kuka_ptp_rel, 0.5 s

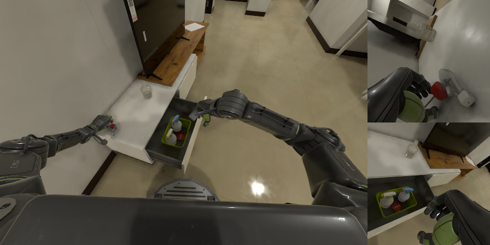R joints 55 36 -62 127 38 -90 55, 418 -69 690, -1 0 -100, 94 35 -1, 34, tips 15 22 125, 21 71 126, 4 72 125, -13 72 121, -27 74 109. L joints 49 52 -105 42 67 25 2, 545 531 434, 44 29 -85, -85 45 -29, 26, tips 15 -27 124, 21 -67 125, 4 -68 125, -13 -68 122, -27 -70 109. Torso joints 180. Base. Camera 93 4 1138, 57 2 -82, 4 -100 0

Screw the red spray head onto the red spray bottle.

R: GRIP(46.0)
R: SET_thumb({thumb_x 0.0, thumb_y -3.0, thumb_z 0.0})
R: SET_index({index_x 0.0, index_y 3.0, index_z 0.0})
R: SET_middle({middle_x 0.0, middle_y 3.0, middle_z 0.0})
R: SET_ring({ring_x 0.0, ring_y 3.0, ring_z 0.0})
R: SET_little({little_x 0.0, little_y 2.9, little_z 0.0})
L: GRIP(8.5)
L: SET_thumb({thumb_x 0.1, thumb_y -6.4, thumb_z 0.0})
L: SET_index({index_x 0.0, index_y 7.7, index_z 0.1})
L: SET_middle({middle_x 0.0, middle_y 7.7, middle_z 0.1})
L: SET_ring({ring_x 0.0, ring_y 9.4, ring_z 0.1})
L: SET_little({little_x 0.0, little_y 7.8, little_z 0.0})
